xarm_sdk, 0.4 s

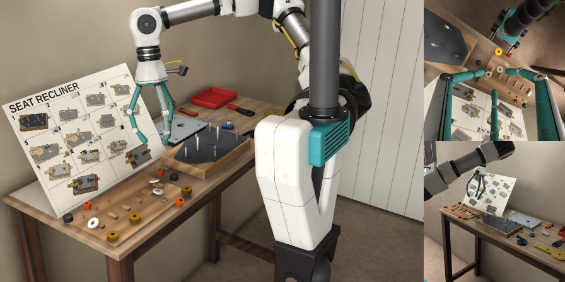R 474 -72 147, -19 9 -98, -4 99 10, 58, tips 0 -33 200, 31 18 200, -31 18 200. Base. Camera -307 791 708, 52 -73 -44, -81 -58 1
arm.set_servo_cartesian([474.2, -72.3, 147.1, 174.0, -10.7, -176.4])
arm.set_gripper_position(281)
arm.move_thumb(0.0, -33.4, 199.8)
arm.move_index(31.4, 17.9, 199.8)
arm.move_middle(-31.4, 18.1, 199.8)
base.move(0.0, 0.0, 0.0)

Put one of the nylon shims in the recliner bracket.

arm.set_servo_cartesian([488.0, -70.2, 107.6, 171.9, -13.9, -175.1])
arm.set_gripper_position(187)
arm.move_thumb(0.0, -25.3, 199.8)
arm.move_index(22.8, 13.0, 199.9)
arm.move_middle(-22.8, 13.2, 199.9)
base.move(0.1, 0.2, 0.0)
